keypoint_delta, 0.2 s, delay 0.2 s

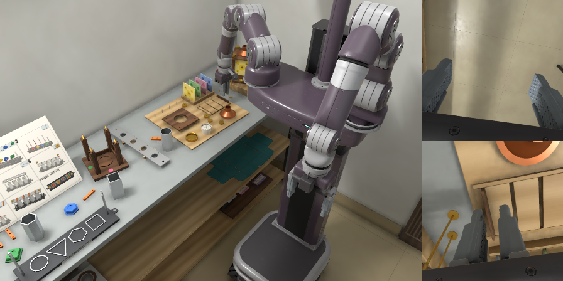R 58 1028 1590, 0 100 -1, -71 -1 -70, 19. L 257 775 651, 0 100 0, 75 0 -66, 94. Base. Camera 1108, -1 65 76, 100 1 0

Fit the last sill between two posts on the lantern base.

R500506502499499501499499501 L500500500 B500500500
